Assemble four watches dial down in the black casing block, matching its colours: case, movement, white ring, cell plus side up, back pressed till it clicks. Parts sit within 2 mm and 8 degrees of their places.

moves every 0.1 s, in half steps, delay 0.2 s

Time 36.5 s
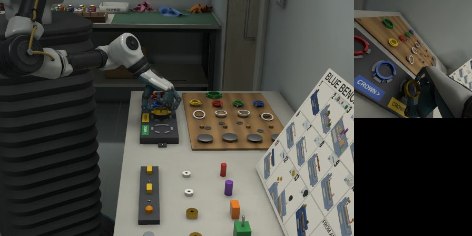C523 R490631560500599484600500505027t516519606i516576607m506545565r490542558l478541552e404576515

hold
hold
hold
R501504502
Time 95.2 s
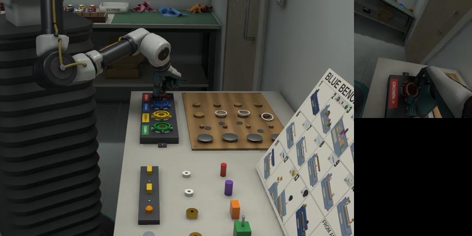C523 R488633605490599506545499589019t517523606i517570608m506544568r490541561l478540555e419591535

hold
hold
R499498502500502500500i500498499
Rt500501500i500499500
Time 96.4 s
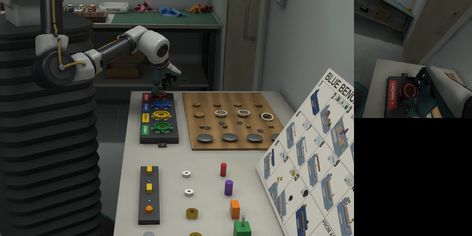C523 R489630605490599507547499588024t517520606i517573608m506544570r490541562l478540556e420590534

R584496451497504497500r500500502l500500502
R591496447497506495500
R593496446497506495500r500499501l500500501
R589498447497506495500r500499501
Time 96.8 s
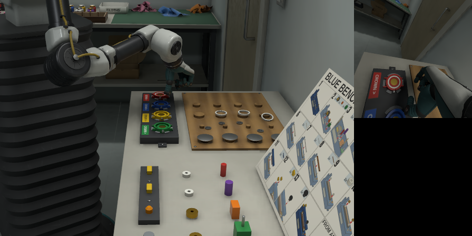C523 R502628597492600505549500587023t517520606i517573608m506543574r490541564l479539559e433582524

R591498447497506495500
R589498447496506493500
R579502454496506493500
R562510463497504495500
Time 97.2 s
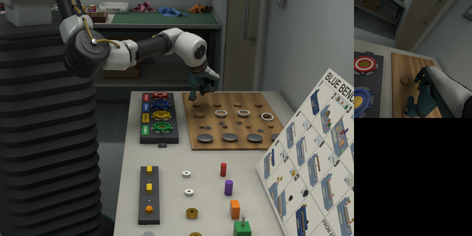C523 R522628584496600503553500585023t517520606i517573608m506543574r490540566l478539560e446573519

R541516475497504497500
R523518486
R507512496498502499500
hold
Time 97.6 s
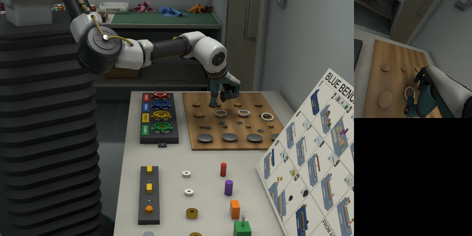C523 R536631576499600501556500583023t517520606i517573608m506543574r490540566l478539560e452573523

hold
R499496502
R499498502
R499504502
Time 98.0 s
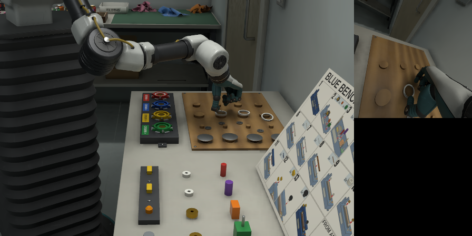C523 R537633575500600500556500583023t517520606i517573608m506543574r490540566l478539560e452574524

R499512502499498498500
R499514502
R497514503
R498510501
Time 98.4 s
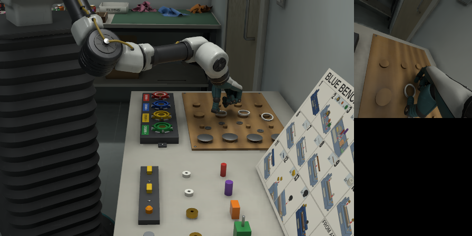C523 R538635575500600500556500583023t517520606i517573608m506543574r490540566l478539560e452575525

R498506501
hold
hold
hold
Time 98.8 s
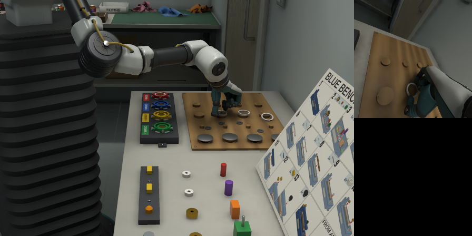C523 R537637575501600500556500583023t517520606i517573608m506543574r490540566l478539560e451576527

hold
hold
hold
R498496501
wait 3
R499498502500502500500t500505500i500495500
hold
R498498501500502500500i500495500
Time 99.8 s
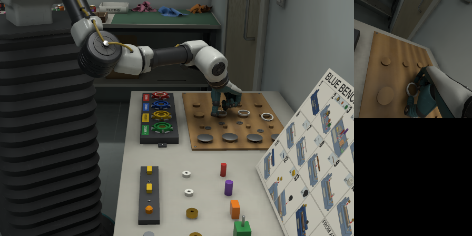C523 R537637575501600500556500583023t517520606i517573608m506543574r490540566l478539560e451576527

R498496501500502500500t500499500i500499500
R498498501500502500500t500501499i500497499m500500499r500500499l500500499
R499498502500502500500m500500497r500500497l501500497
R499498502500502500500t500503499
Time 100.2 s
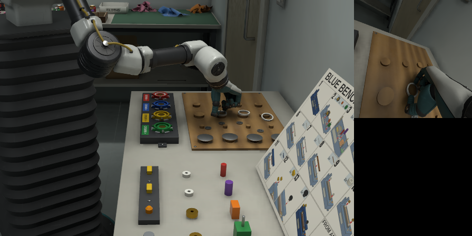C523 R537637575500600500557500582019t517523607i517570608m506543574r490540566l478539560e451576526

R499496502500502500500m500500497r500500497
R499490502m500500497r500501498l500501498
R497480503r500501498
R488468503499500498500
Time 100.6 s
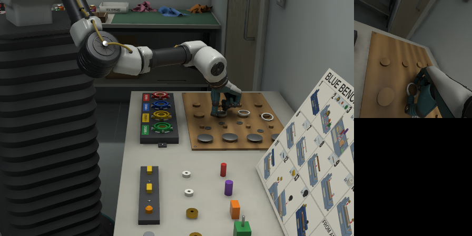C523 R537637575500600500558500581019t517523607i517570608m506543571r490540563l479539557e451576526

R474464505497500497500
R443466511497500495500
R413476517494498493500
R394486520494498493500
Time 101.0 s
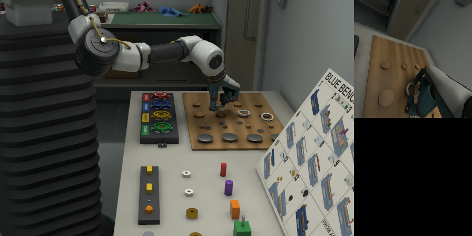C523 R535632575502600499558500581019t517523607i517570608m506543569r490541561l479540555e449573522

R386492522496498493500
R384498523496498493500
R388500524494498493500
R402500522494498493500
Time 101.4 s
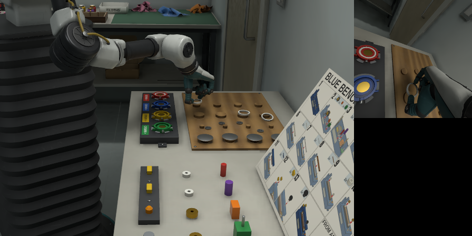C523 R514629579507600495558500582019t517523606i517570608m506543569r490541561l479540555e437568510

R420500517494498493500
R449502511495498495500
R471504508497500497500
R489504505498500499500
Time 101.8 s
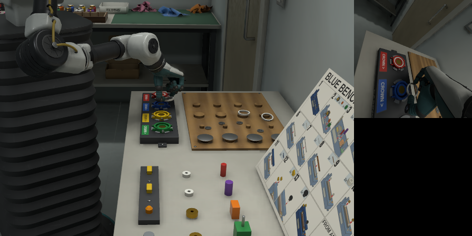C523 R493629582513599492557500582019t517523606i517570608m506543569r490541561l479540555e417573511

hold
hold
hold
hold
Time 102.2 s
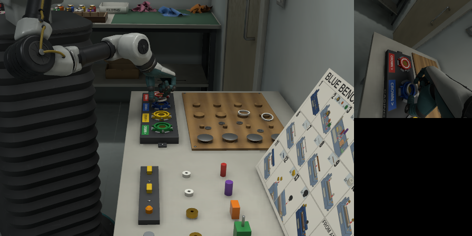C523 R489630583515598490556500583019t517523606i517570608m506543569r490541561l479540555e411576515

hold
R502500506
hold
hold
hold
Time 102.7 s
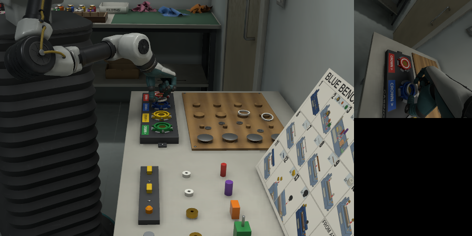C523 R490630583515598490556500583019t517523606i517570608m506543569r490541561l479540555e411577515

R501504504502500501500
R501510504
R501510504
R499506504
hold
